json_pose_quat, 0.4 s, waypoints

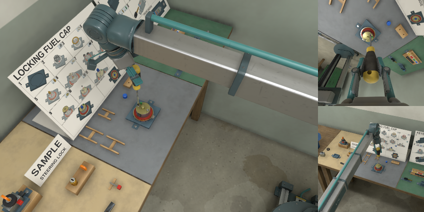R 808 -404 206, -31 -9 -95, 27 -96 0, 32. Base. Camera 748 157 828, -2 -58 -81, -100 2 1
{"arm": {"position": [0.808, -0.404, 0.206], "rotation": [0.021, 0.977, 0.135, -0.163], "gripper": 0.032}, "base": [0.000, 0.000, 0.000]}

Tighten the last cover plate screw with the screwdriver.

{"arm": {"position": [0.808, -0.405, 0.212], "rotation": [0.063, 0.907, 0.388, -0.153], "gripper": 0.020}, "base": [0.000, 0.001, 0.000]}
